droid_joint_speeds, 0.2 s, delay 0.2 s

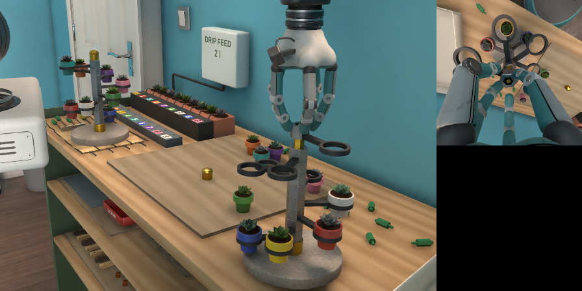R joints 15 22 103 -1 54 -87, 568 -137 271, 1 -1 -100, 29 96 -1, 54, tips 0 -35 147, 20 -4 152, 20 29 146, -21 28 147, -20 -4 152. Torso joints 804. Camera 160 -844 504, 33 89 -33, 94 -35 0

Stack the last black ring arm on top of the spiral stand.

[0.00, 0.01, 0.00, 0.00, -0.01, 0.00, 0.66, 0.000, 0.000, 0.000, 0.000, 0.000, 0.000, 0.000, 0.000, 0.000, 0.000, 0.000, 0.000, 0.000, 0.000, 0.000, 0.000]
